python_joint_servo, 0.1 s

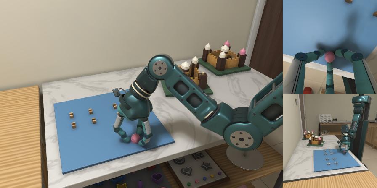R joints 2 20 107 23 -93 152, 519 32 25, 0 0 -100, -82 -57 0, 37, tips 0 -27 153, 23 13 152, -23 13 152. Torso joints 550. Base. Camera 283 528 514, 34 -78 -52, -92 -40 0
arm.servo_j([0.027, 0.353, 1.863, 0.398, -1.618, 2.647])
arm.gripper.move(0.037)
arm.move_thumb(0.000, -0.027, 0.153)
arm.move_index(0.023, 0.013, 0.152)
arm.move_middle(-0.023, 0.013, 0.152)
torso.move(0.550)
base.move(0.000, 0.000, 0.000)

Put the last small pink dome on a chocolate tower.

arm.gripper.move(0.028)
arm.move_thumb(0.000, -0.022, 0.153)
arm.move_index(0.019, 0.011, 0.152)
arm.move_middle(-0.019, 0.011, 0.152)
